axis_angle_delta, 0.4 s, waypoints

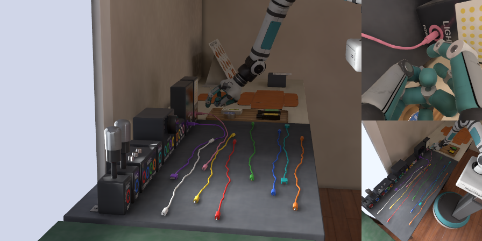R 668 -322 65, 68 1 -73, 23 -95 21, 27, tips 0 17 121, 25 -8 147, 16 22 146, 17 -12 100, 23 8 77. Base. Camera 360 1984 519, 19 -96 -21, -98 -19 0

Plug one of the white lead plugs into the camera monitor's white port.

position: -3.8 11.7 0.5; rotation: -0.02 -0.05 -1.00 25.5; gripper: 3.5; thumb: 0.0 1.1 -2.0; index: 0.0 -0.1 0.0; middle: 0.0 0.0 0.0; ring: -0.4 -0.5 -0.6; little: -0.3 -0.1 1.6
base: 0.0 0.0 0.0
